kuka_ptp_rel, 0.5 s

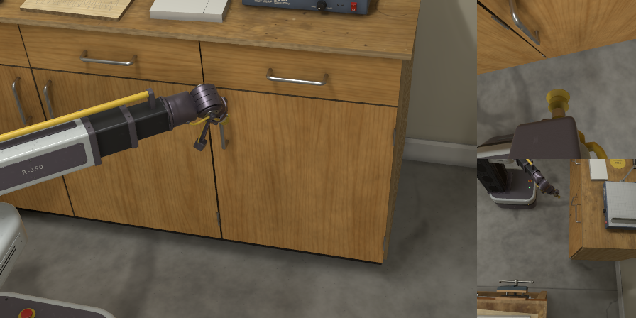R joints 50 88 71 64 31 -66 -57, 561 -473 753, 61 0 -79, 0 -100 0, 40. Torso joints 422. Camera -911 -976 2012, 71 23 -67, 25 -97 -6

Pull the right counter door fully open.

PTP_REL {A1 -0.44, A2 -7.53, A3 2.9, A4 3.1, A5 25.31, A6 13.50, A7 -18.07}
